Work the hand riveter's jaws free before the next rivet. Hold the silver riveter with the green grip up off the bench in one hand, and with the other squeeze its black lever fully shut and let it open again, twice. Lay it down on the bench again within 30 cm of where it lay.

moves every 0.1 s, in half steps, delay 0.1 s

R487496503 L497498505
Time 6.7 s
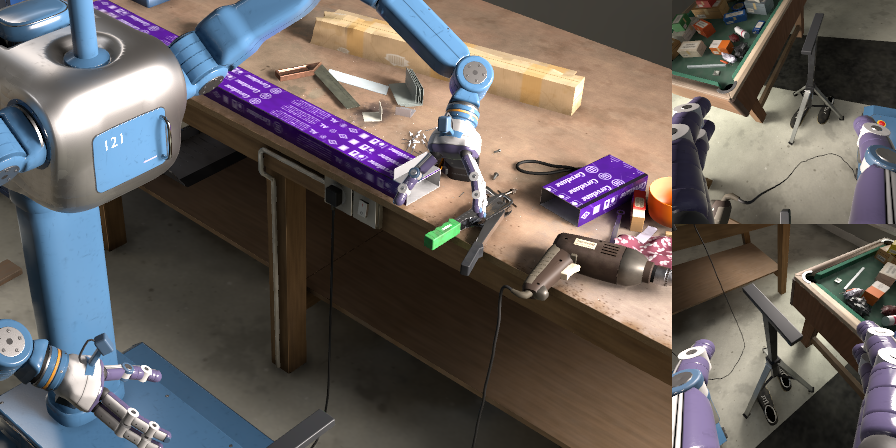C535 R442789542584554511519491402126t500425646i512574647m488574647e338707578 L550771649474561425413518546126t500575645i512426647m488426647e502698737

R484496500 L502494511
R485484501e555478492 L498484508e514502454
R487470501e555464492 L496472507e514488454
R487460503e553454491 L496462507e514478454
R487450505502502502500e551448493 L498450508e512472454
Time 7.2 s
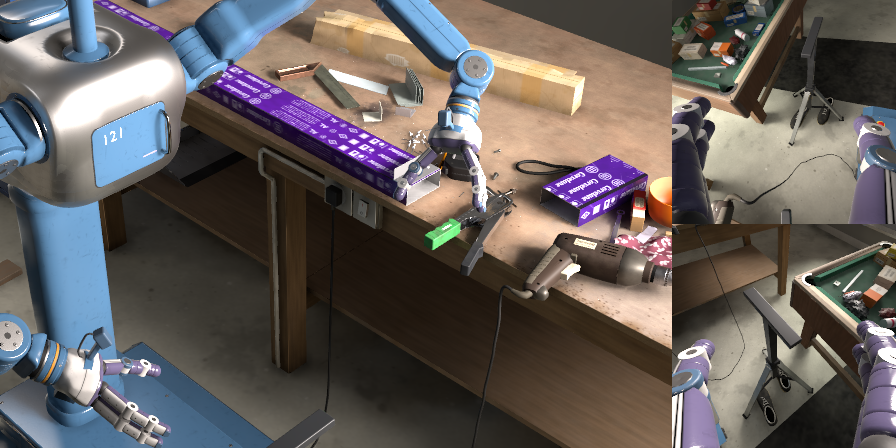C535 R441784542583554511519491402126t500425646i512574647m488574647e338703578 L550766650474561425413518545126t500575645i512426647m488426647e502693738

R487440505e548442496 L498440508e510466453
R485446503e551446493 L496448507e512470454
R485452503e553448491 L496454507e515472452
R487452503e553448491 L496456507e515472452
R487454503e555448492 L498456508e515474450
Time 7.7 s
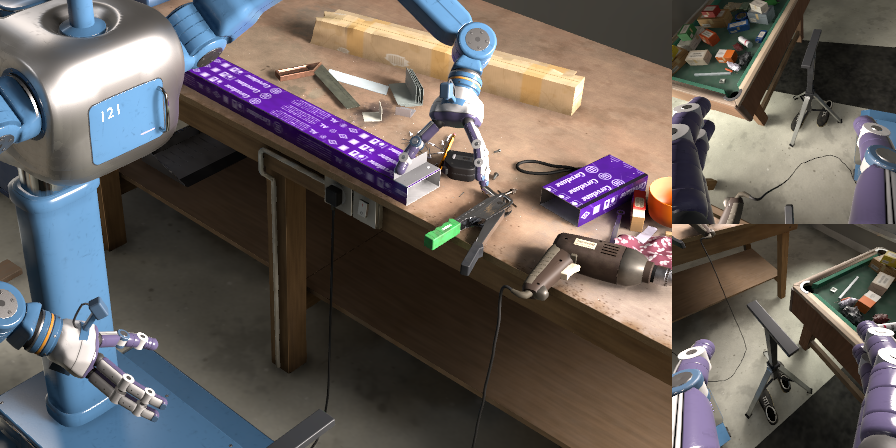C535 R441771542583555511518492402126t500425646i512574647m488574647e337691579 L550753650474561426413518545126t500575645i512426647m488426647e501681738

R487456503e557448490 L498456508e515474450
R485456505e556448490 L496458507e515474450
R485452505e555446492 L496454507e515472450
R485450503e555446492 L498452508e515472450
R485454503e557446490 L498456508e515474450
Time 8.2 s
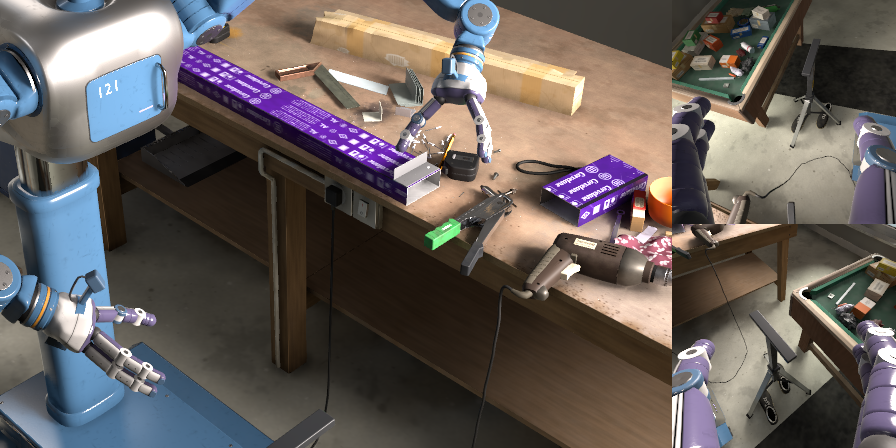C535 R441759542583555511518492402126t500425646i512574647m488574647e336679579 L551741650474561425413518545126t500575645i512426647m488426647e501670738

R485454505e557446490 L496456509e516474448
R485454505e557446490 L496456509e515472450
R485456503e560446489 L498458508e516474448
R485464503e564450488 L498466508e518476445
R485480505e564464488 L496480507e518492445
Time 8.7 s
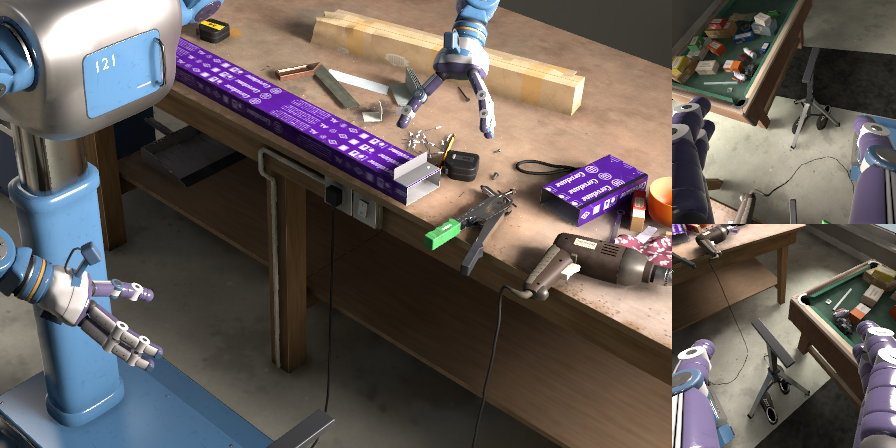C535 R441749542583554511518492402126t500425646i512574647m488574647e336668578 L550731650474561425413518545126t500575645i512426647m488426647e502659738

hold
R485496503
hold
L498496510
hold
L498502508502496498500t500491500i500510500m500510500
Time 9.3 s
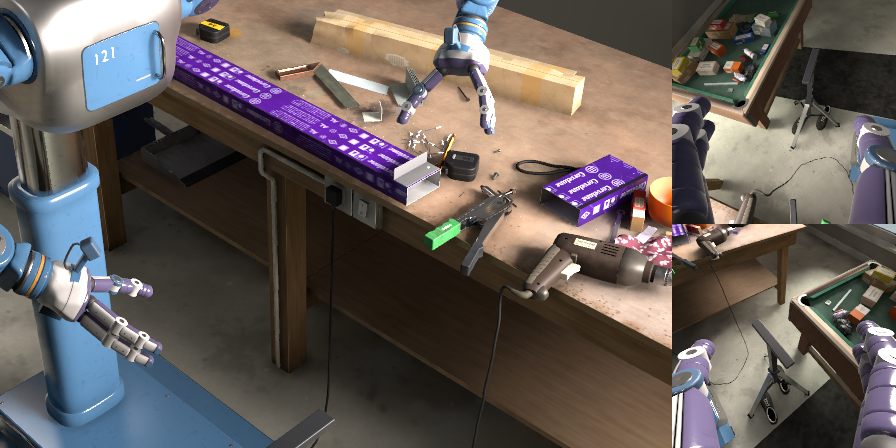C535 R441748542583555511518492402126t500425646i512574647m488574647e337667578 L550730650474561426413518545126t500575645i512426647m488426647e502657738

L503516507505490495500t500488500i500512500m500512500
L505532507510486492500t500489500i500511500m500511500
L504548509515482487500t500491499i500511499m500511499
L503562513518480484500t500493500i500511500m500511500
L500570518521480480500t500494500i500511500m500511500
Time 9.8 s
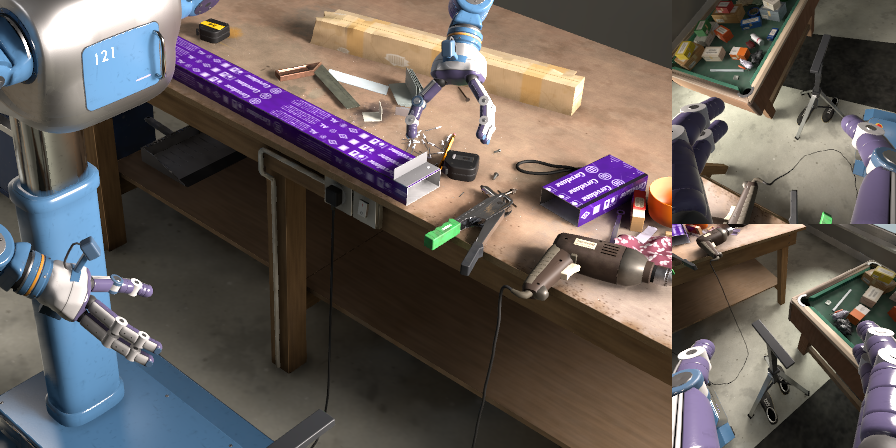C535 R441748542583555511518492402126t500425646i512574647m488574647e337667578 L552739650486569429410522538102t500561646i512442647m488442647e502657739

L496578526521480478500t500494500i500512500m500512500
L493580531524480477500t500493500i500505500m500505500
L487580538524482477500t500493500i500505500m500505500
L482578543522484476500t500492500i500503500m500503500
L479574547514486472500t500499500i500505500m500505500
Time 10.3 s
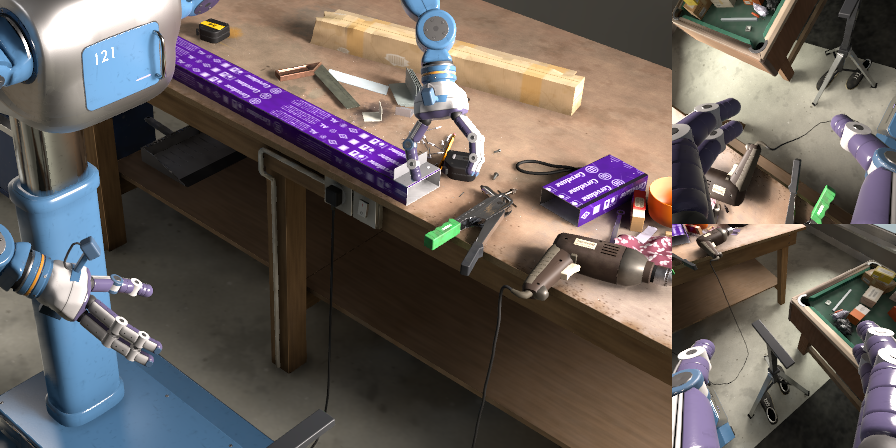C535 R441748542583555511518492402126t500425646i512574647m488574647e337667578 L552761655512581442410534528081t500551646i512453647m488453647e503659738

L479568547516486465500i500502500m500502500
L475570556523484468500t500497500
L472564559521484472500t500494500i500504500m500504500
L471562555513486468500t500484499i500511499m500511499
L472560553510488465500t500498500i500501500m500501500
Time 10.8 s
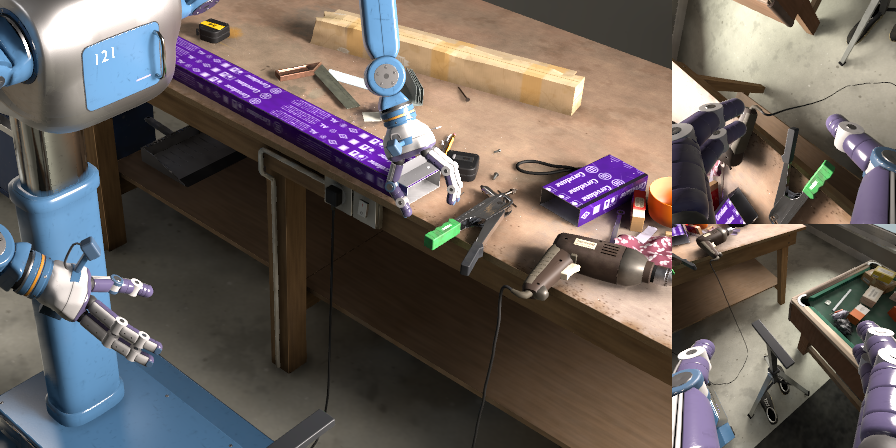C535 R441748542583555511518492402126t500425646i512574647m488574647e337667578 L546783665541581459419553524071t500546646i512458647m488458647e507665729

L473560557508490465500i500496500m500496500
L476556560505490466500t500506500
L477554569503488466500
L482548574502488466500
L483546576502488466500
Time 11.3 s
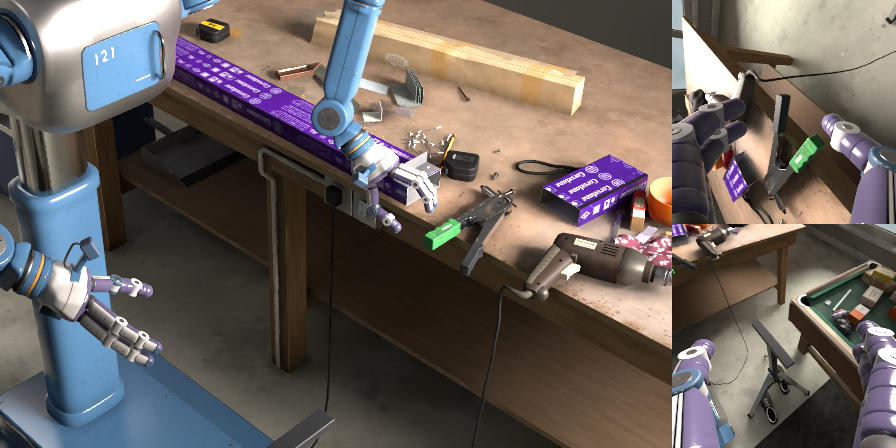C535 R441748542583555511518492402126t500425646i512574647m488574647e337667578 L540799680568566468437575520072t500545646i512456647m488456647e514684717

L487542575503490468500
L489538569502492472500
L488530563503494476500
L488524555503496478500
L490518545502496482500
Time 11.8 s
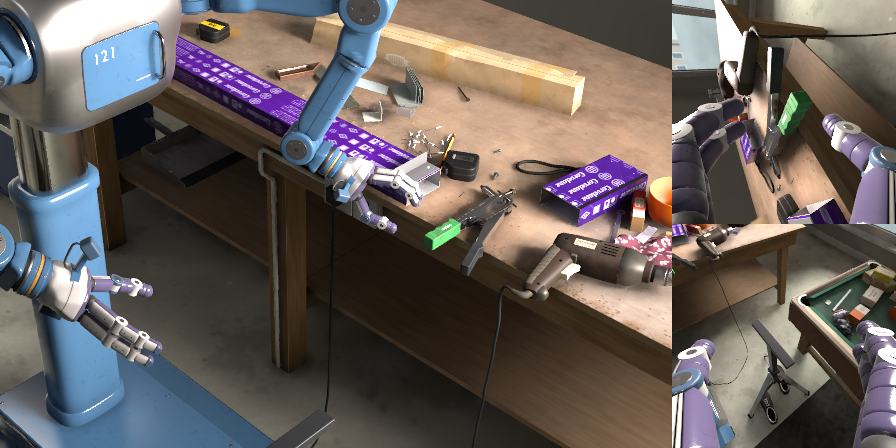C535 R441748542583555511518492402126t500425646i512574647m488574647e337667578 L538808697585547474456588517072t500545646i512456647m488456647e515708711

L492514535503498488500
L496506518
L498500508500500498500
hold
hold
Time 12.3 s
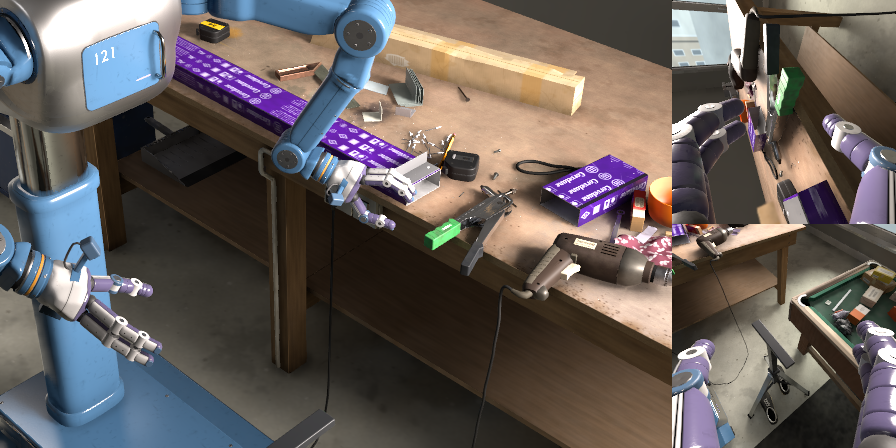C535 R441748542583555511518492402126t500425646i512574647m488574647e337667578 L537811703588540476463591517072t500545646i512456647m488456647e514714711

hold
hold
L497498505
hold
L499498506
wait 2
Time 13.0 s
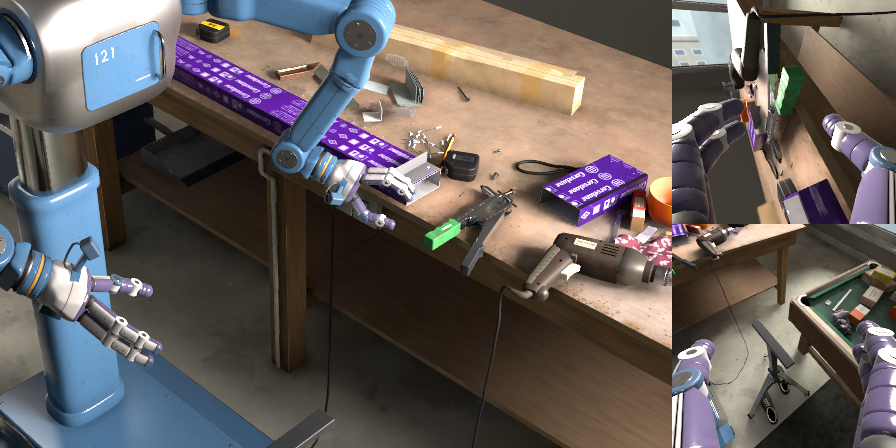C535 R441748542583555511518492402126t500425646i512574647m488574647e337667578 L537811703588540476463591518072t500545646i512456647m488456647e514713712

L507508504497502493500t500496500i500504500m500504500
L520518504495504487500t500495500i500505500m500505500
L528528504494508480500t500495500i500505500m500505500
L536532504493510476500t500495500i500505500m500505500
L541534501492510474500t500495500i500505500m500505500
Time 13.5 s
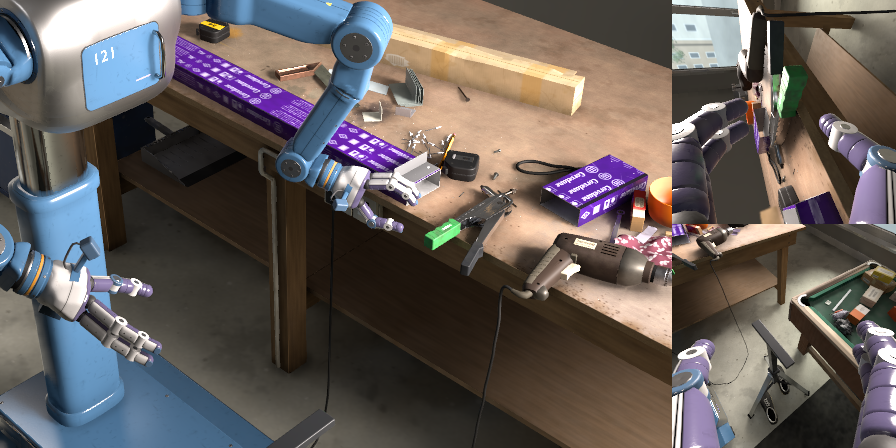C535 R441748542583555511518492402126t500425646i512574647m488574647e337667578 L542815703591529471474595515063t500541646i512460647m488460647e511725710

L543532499492510474500t500499500i500501500m500501500
L542526497491508475500t500492499i500506499m500506499
L540518495492506480500t500499500i500501500m500501500
L534510493495506487500t500491498i500507499m500507499
L530504494496504489500t500501500i500500501m500500501
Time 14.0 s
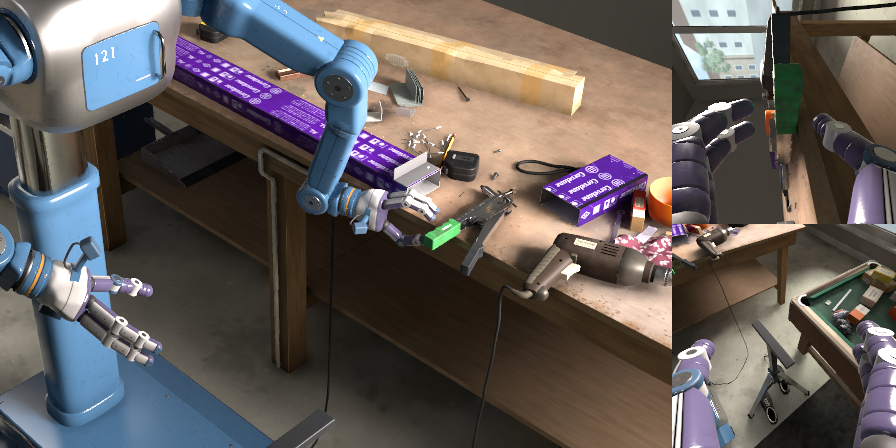C535 R441748542583555511518492402126t500425646i512574647m488574647e337667578 L554822702592506462497600509052t500535645i512466646m488466646e505740710

L524502495496502491500
L515500497497502493500
L508498500i500499500m500499500
hold
hold
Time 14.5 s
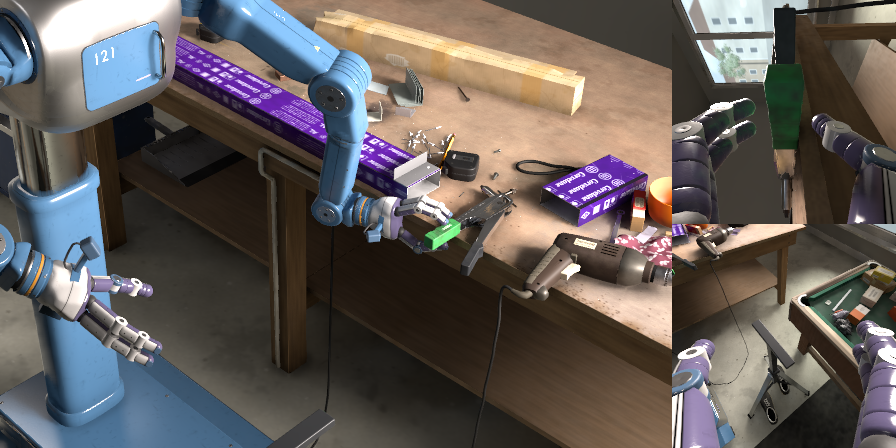C535 R441748542583555511518492402126t500425646i512574647m488574647e337667578 L559822700592500460503600507052t500535645i512466647m488466647e504743710

hold
Lt500489501i500512500m500512500
hold
Lt500488500i500512500m500512500
Lt500488500i500512500m500512500
Lt500492497i500506498m500506498
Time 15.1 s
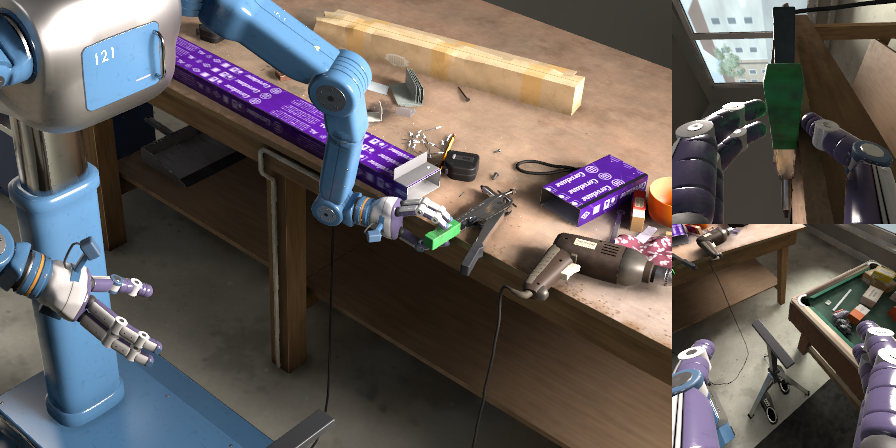C535 R441748542583555511518492402126t500425646i512574647m488574647e337667578 L559822700592500460503600507026t500522646i512479647m488479647e504743710

Lt500499500i500505500m500505500
Lt500492497i500507498m500505498
Lt500481493i500515495m500513496
L498498502t500471486i500522490m500520491
Li500522490m500520491
Lt500472486i500522491
Lm500520492
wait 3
R494492507503500505500 L498488502497500505500
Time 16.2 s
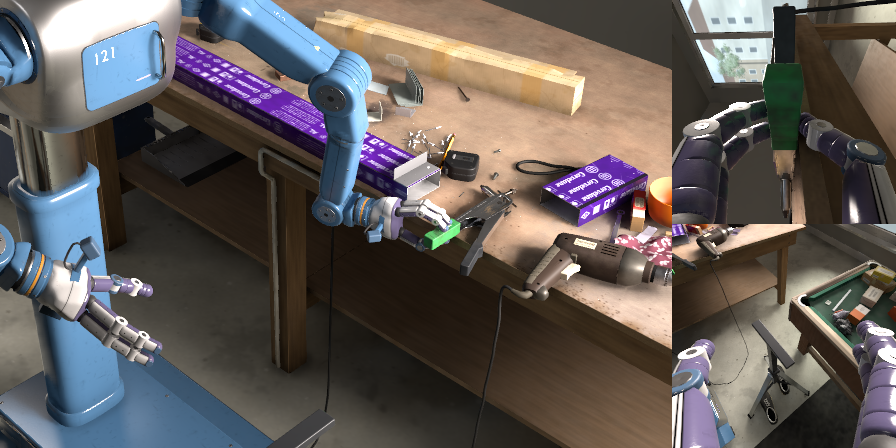C535 R441748542583555511518492402126t500425646i512574647m488574647e337667578 L559822700592500460503600507019t500519645i512482646m488483646e504743710

R504488511505498507500 L500476502493500511500
R511486515507498508500 L501462504492500517500
R517486516507500508500 L501454504489500522500
R522486519508500510500 L503444505486500526500
R526488520508498510500 L505436507483500529500
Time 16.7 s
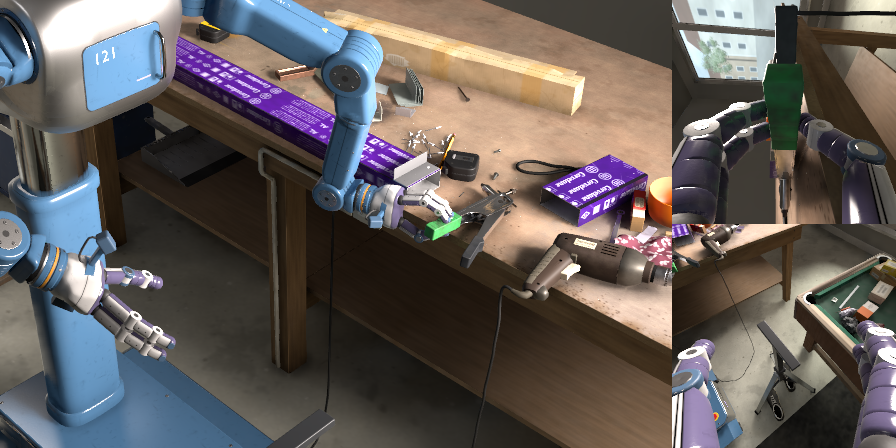C535 R447746544580559515520497402126t500425646i512574647m488574647e348659580 L559815700591511460487599499019t500519645i512482646m488483646e512726715

R530490521508496510500 L506434510483500531500
R536490522510496510500 L508434510483500531500
R539492525512498511500 L510434510483500531500
R541494526510498510500 L509432506485500531500
R541496526510496508500 L500424480486492528500
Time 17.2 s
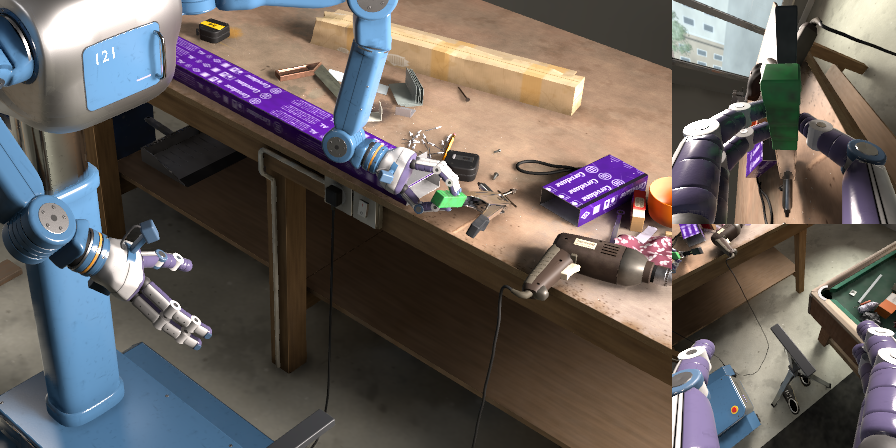C535 R459745550573565523523509403126t500425646i512574647m488574647e368653584 L561799701585532457458590484019t500519645i512481647m488483646e514699748

R538496525511496507500 L490420453487484522500t500473487i500524490
R538500521513496507500 L484422433488484518500
R541504517513498507500 L479426420488484518500
R543504520513498507500 L473430418486486517500
R542502524511498507500 L466436423486488517500
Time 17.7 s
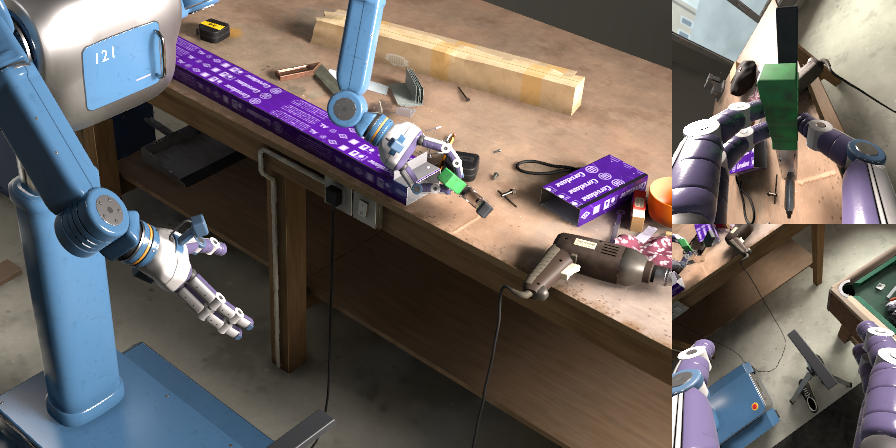C535 R471745557566567533526521406126t500425646i512574647m488574647e386655588 L558782683581545463443575466019t500518644i512481647m488483647e512680740

R541500530511498505500 L460440423484490519500
R541498530511498505500 L454442422483494521500
R539498527511500505500 L450446421483498521500
R539500527511502505500 L448452421483500521500
R540500531511502505500 L444460422481506522500
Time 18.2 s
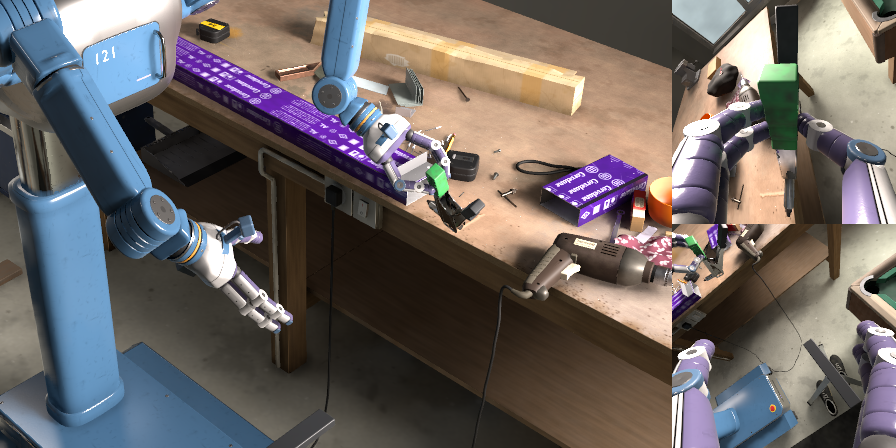C535 R484746564561567542526533409126t500425646i512574647m488574647e399659592 L547768661574555461433556452019t500518644i512481647m488483647e498656709

R540496531511502505500 L439464423480510524500
R536496533510502502500 L437470424482514525500
R532496532510504502500 L435474422482516525500
R528496529508504502500 L436478418482520527500t500474488i500524489m500521491
R527496526508504502500 L439482417482522525500
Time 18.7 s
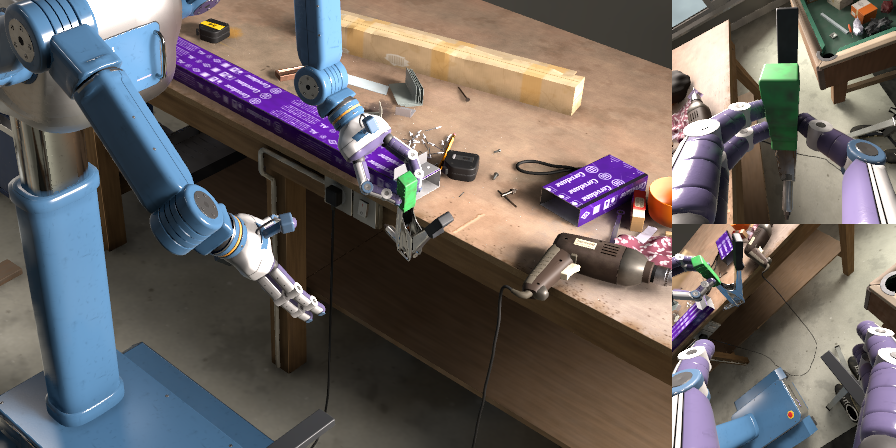C535 R495746571559566547522542412126t500425646i512574647m488574647e407663596 L531761640556562445418531452019t500518645i512481647m488482647e478646691

R526496528506504501500 L441484415484524525500
R523498528506502501500 L447488416486524526500
R519496525506502501500 L455488416489522522500
R515496524506502501500 L462488424490520518500
R514496521504502499500 L468490431492516517500
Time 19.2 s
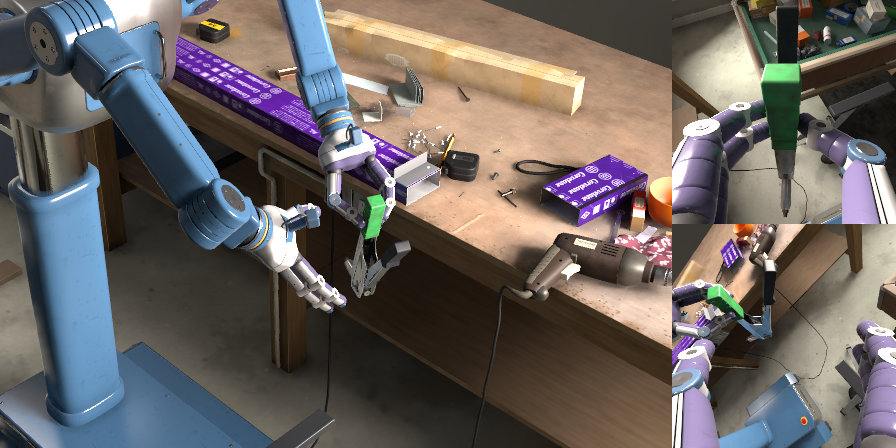C535 R502746577559564549519548414126t500425646i512574647m488574647e412666600 L518759617530564430406506465019t500518645i512481647m488483647e467647680

R512496521504502499500 L474490441493514513500
R510496521 L480490452493512511500
R506494518502502500500 L485492464496508509500
R501496513 L490494481
R496496509 L493494496
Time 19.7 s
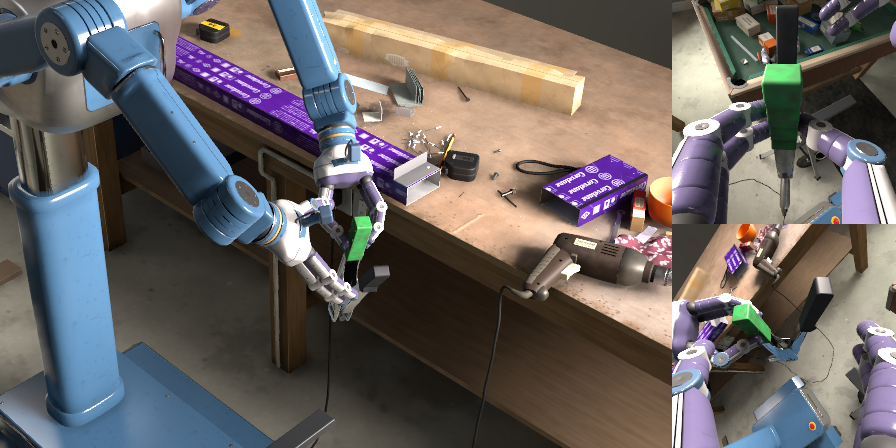C535 R506746580559563550517550415126t500425646i512574647m488574647e414666602 L514758603517564425404495474019t500518645i512481647m488483647e465650675

L491494502498502500500
hold
hold
hold
R494496507 L491496502500500502500
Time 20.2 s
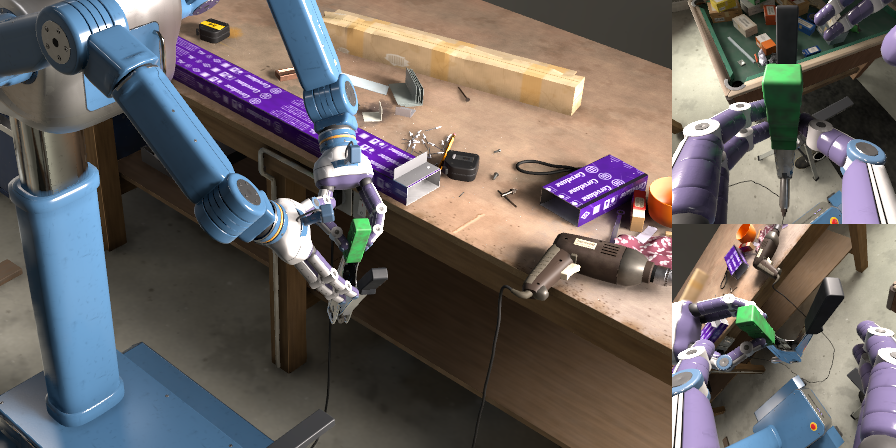C535 R506746581559563550517550415126t500425646i512574647m488574647e414666602 L513757602517564425403496474019t500518645i512482647m488483647e465650675

R492494507
hold
hold
hold
hold
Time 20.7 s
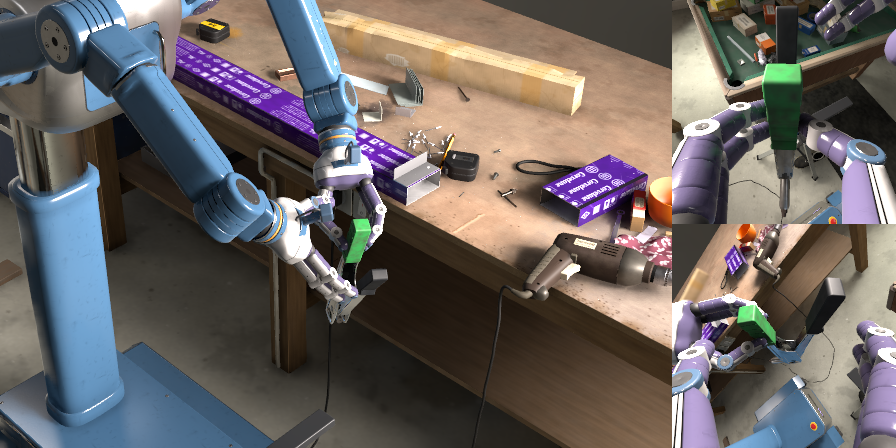C535 R506745581559563550517550415126t500425646i512574647m488574647e414666602 L513757602517564425403495474019t500518645i512482647m488483647e465650675

R501504513501502496500
R509512516502504492500
R514518520502506490500
R518522522500506490500
R519522525500504492500
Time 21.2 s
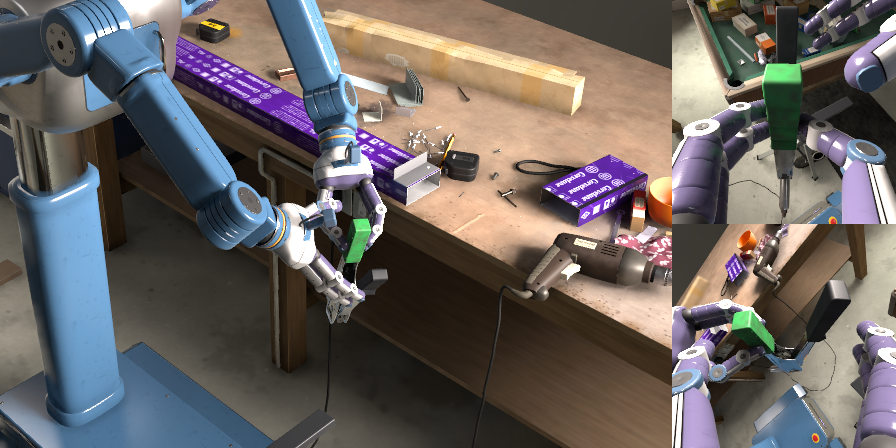C535 R510750583565559548517550415126t500425646i512574647m488574647e417668603 L513757602517564425404495474019t500518645i512482647m488483647e465650675

R519520525
R516514522
R512510519
R508508518 Lt500474488m500522490
R505506515
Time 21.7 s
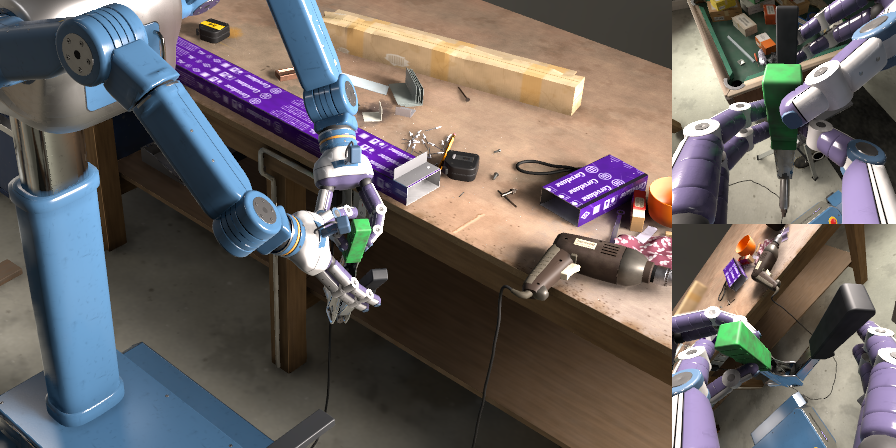C535 R515755587566558548517550415126t500425646i512574647m488574647e420673605 L513757602517564425404495474019t500519645i512482647m488483647e465650675

R499502512
R496498509
hold
hold
R494494507t500511500i500488500m500488500
R494492507498500498500t500512500
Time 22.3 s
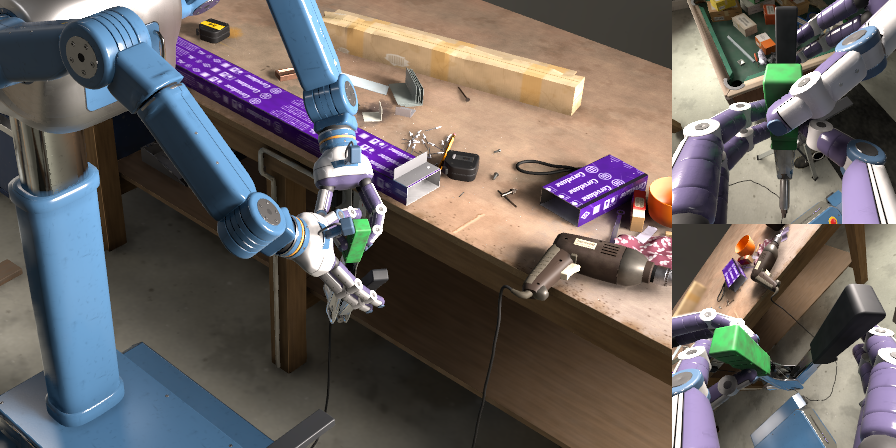C535 R516755588566558547517550415126t500427646i512571647m488571647e421673605 L513757602517564425403495474019t500519645i512482646m488483646e465650675

R494492509497498497500t500511499i500489499m500489499
R493492511496498499500t500499500i500490499m500490499
R493490513496500499500t500493500i500502500m500494500
R493488515497500497500t500506503i500495502m500496502
R494488517497498497500t500518503i500489502m500491502
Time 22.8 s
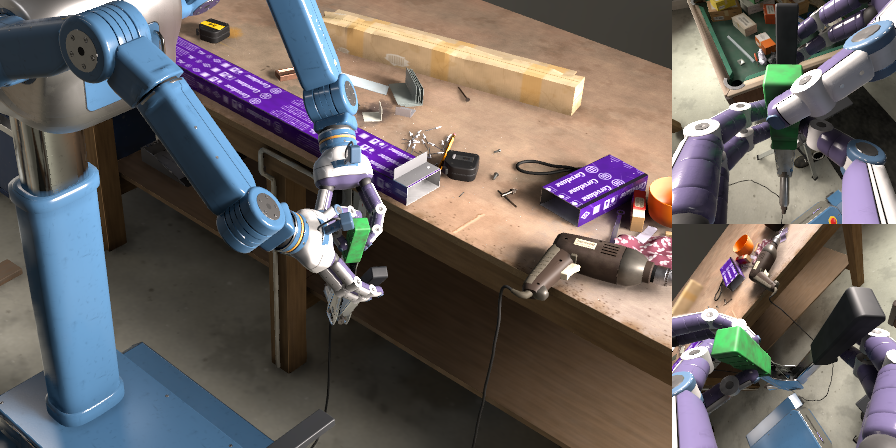C535 R516754588567559545518547413115t500431646i512564646m488561646e421671607 L513757602517564425403495474019t500519645i512482646m488483646e465650675

R494490519496498499500t500526503i500480502m500482502
R492490519496498499500t500519502i500479502m500480502
R492490517497500497500t500516500i500479501m500479501
R492490517497500497500t500515499i500483500m500482500
R494490517496498499500t500515498i500485499m500483499
